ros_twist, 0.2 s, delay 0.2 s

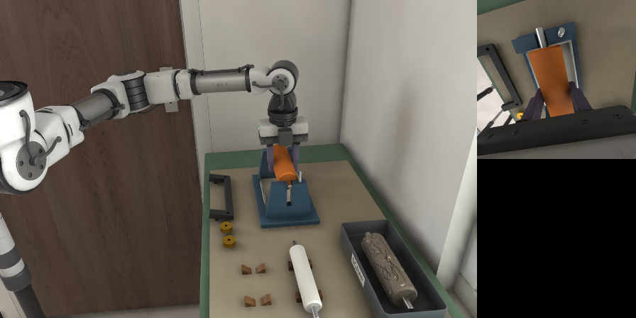R 777 150 114, 1 1 -100, 97 -23 1, 47. Base. Camera 463 -614 583, 22 85 -48, 96 -28 -5

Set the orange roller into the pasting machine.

twist: {linear: {x: 0.000, y: -0.001, z: -0.076}, angular: {x: 0.00, y: 0.00, z: 0.00}}
gripper: {position: 0.037}
cmd_vel: {linear: {x: 0.000, y: 0.000}, angular: {z: 0.00}}
